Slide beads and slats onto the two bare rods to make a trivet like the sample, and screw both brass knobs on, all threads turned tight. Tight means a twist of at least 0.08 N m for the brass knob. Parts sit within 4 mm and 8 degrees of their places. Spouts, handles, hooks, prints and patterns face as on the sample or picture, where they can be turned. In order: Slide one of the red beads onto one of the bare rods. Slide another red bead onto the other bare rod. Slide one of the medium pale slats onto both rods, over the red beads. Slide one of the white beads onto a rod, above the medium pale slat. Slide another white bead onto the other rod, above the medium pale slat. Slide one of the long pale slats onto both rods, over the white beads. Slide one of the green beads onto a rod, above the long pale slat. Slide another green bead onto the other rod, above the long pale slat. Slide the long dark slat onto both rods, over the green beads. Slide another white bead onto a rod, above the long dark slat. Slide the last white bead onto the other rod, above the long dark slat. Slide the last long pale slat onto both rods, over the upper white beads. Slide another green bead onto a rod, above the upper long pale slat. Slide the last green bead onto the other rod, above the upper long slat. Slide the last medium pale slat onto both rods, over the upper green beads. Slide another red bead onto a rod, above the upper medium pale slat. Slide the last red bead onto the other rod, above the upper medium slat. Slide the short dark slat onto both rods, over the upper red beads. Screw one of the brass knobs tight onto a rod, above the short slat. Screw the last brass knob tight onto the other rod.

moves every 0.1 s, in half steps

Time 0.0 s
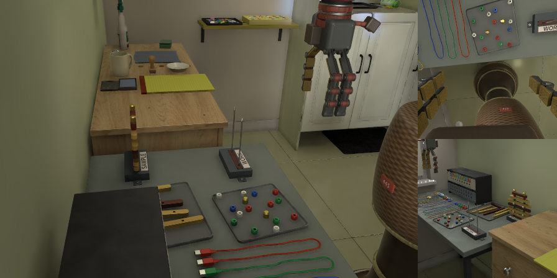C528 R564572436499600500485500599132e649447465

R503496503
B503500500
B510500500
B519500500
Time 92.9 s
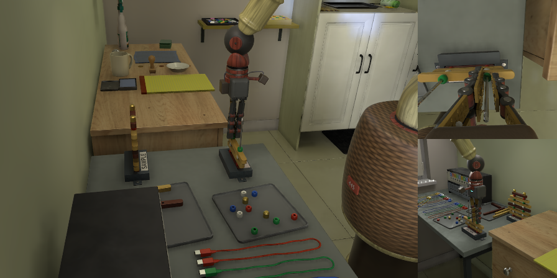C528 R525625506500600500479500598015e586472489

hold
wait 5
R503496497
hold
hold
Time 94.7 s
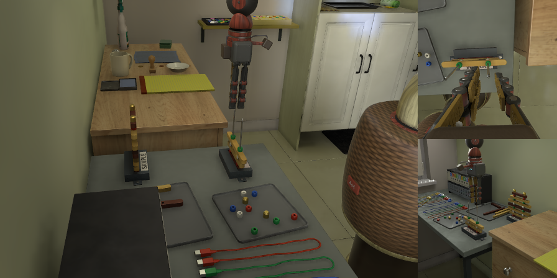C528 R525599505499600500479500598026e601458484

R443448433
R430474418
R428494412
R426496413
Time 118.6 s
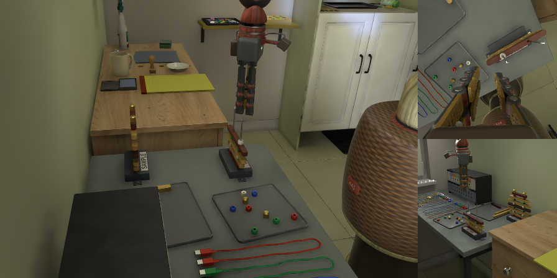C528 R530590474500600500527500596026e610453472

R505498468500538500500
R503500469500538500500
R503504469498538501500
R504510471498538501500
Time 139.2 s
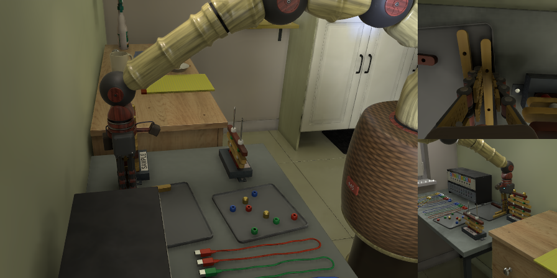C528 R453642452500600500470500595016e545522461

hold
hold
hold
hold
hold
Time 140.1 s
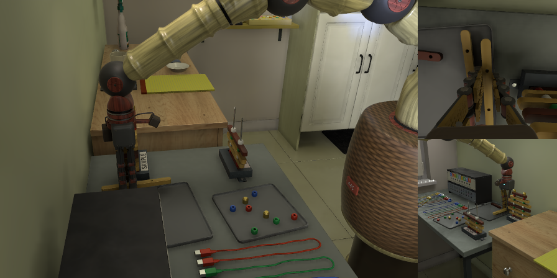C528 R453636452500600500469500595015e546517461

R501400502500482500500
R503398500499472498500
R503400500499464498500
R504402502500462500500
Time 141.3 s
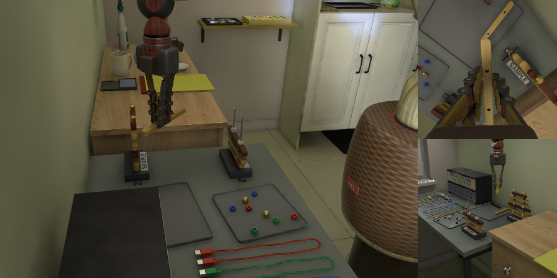C528 R477595464499600500411499545015e569478467

R583486541500462497500
R581484542500462497500
R582484544502462499500
R584486543500462500500
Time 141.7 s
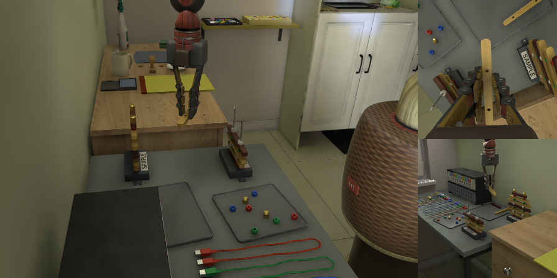C528 R491593472499600500402499522015e581468471

R583486541499462498500
R583486541500462497500
R584486543502462499500
R585488544502464499500
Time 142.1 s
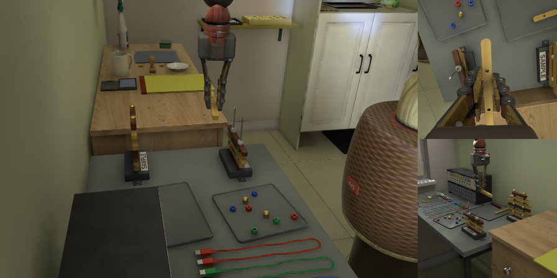C528 R511591482499600500401499490015e595460475

R584492543500474497500
R577500538500484497500
R551512525
R523518512
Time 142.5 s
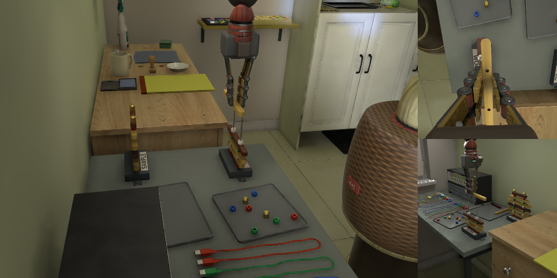C528 R525592489500600500402500480015e604456477

R507514502
R502504499500500500500
hold
hold
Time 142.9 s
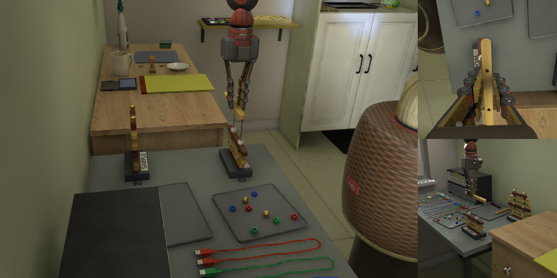C528 R525593489500600500402500480015e603456477

hold
hold
R510500502
R519504505
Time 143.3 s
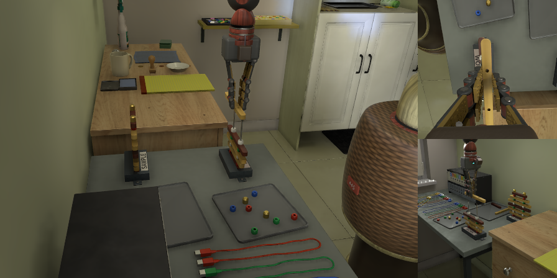C528 R526594489500600500402500480015e604456477

R522510505
R520514502
R511516501
R503516500
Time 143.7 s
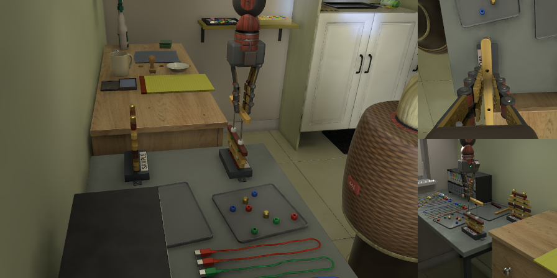C528 R529597490500600500402500480015e604457478

R500516500
R502520499
R503534500
R503550500
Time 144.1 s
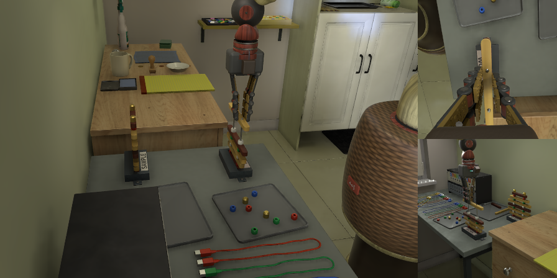C528 R529604490500600500402500480015e601459478

R503556500
R503554500
R503538500
R503522500501498502511
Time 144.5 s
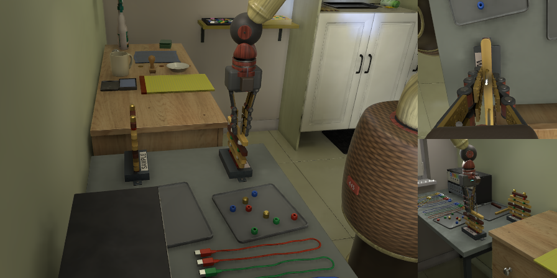C528 R528615490500600500402500480015e594464480

hold
R504500499
hold
hold
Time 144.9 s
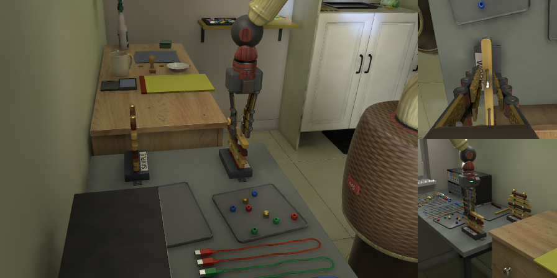C528 R529615490500600500402500479026e594465480

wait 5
R502496499
hold
hold
hold
R503484500
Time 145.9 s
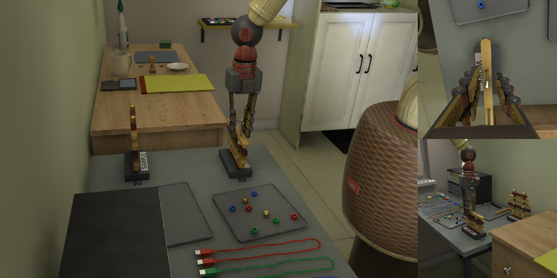C528 R529615490500600500402500479026e594465479

R503468500
R502440499
R503418497
R505404483500502500500
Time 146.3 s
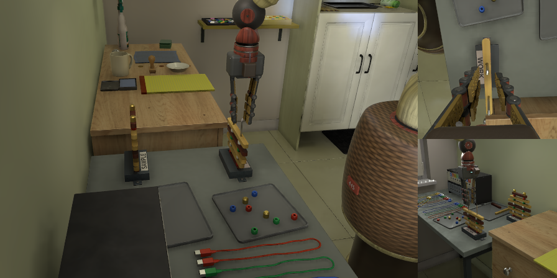C528 R529602489499600500402500479026e601459478

R514408463
R523438433
R532474407499502498500
R537502393
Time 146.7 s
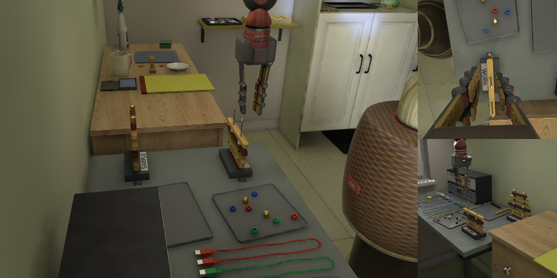C528 R534592474500600500402500481026e611453472

R537512393500504500500
R536522396
R536530398497502500500
R536542401497502500500
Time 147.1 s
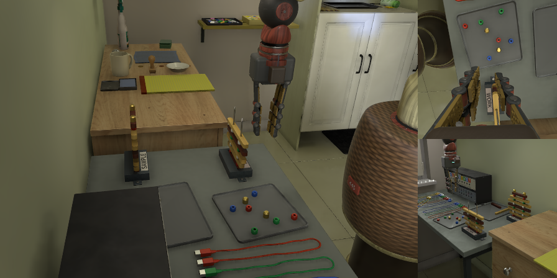C528 R541597452500600501402500483026e614453465

R534550405497504500500
R531562415
R528574423497504500500
R525588439
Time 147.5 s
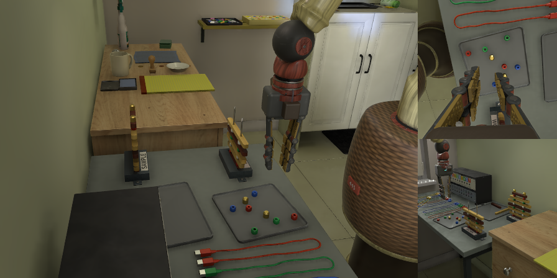C528 R547611434500600501401500485026e608458456

R519598454497502500500
R513598471497502500500
R509590485
R505566496
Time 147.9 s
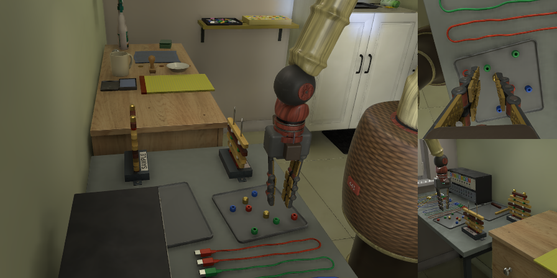C528 R549631428501600501401501486026e596469448

R504540499
R503516500
hold
hold
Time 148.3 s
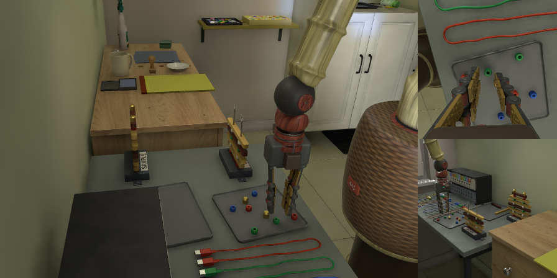C528 R549635428500600500401500486026e593472446

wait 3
R500498503
hold
R501498504
hold
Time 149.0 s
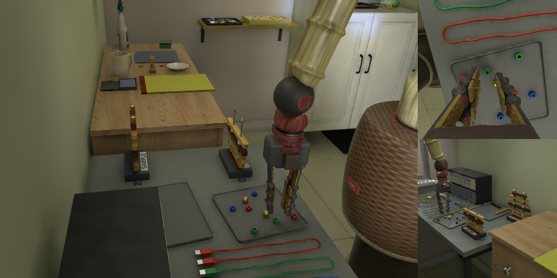C528 R549635428500600500401500486026e592472446

hold
R501496502
R501498502
R501502502
R501510502
R500518503
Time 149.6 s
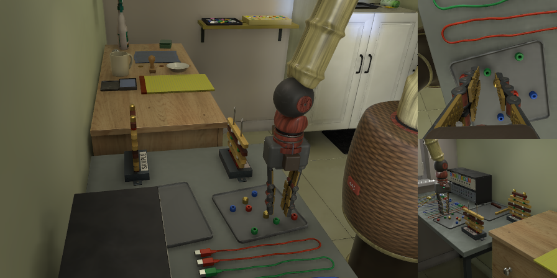C528 R549636428500600500401500486026e592473446

R500524503
R503526503
R501520502
R501512502
